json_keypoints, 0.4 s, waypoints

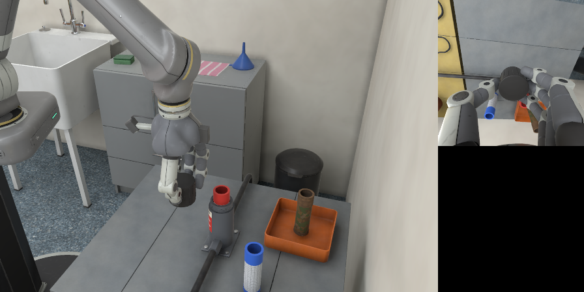R 553 -242 188, 1 4 -100, 27 96 4, 51, tips 0 -33 175, 30 27 177, 0 41 179, -30 25 176. Camera 632 -916 696, 0 85 -52, 100 0 0
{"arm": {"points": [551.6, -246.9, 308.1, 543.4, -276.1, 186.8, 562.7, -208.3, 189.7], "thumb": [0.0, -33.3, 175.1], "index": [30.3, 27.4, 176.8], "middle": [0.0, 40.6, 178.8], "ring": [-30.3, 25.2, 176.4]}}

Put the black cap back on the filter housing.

{"arm": {"points": [604.2, -233.5, 342.4, 611.0, -255.3, 221.4, 594.2, -202.5, 223.7], "thumb": [0.0, -14.3, 169.1], "index": [30.3, 21.4, 174.8], "middle": [0.0, 16.6, 172.8], "ring": [-30.3, 23.2, 175.4]}}
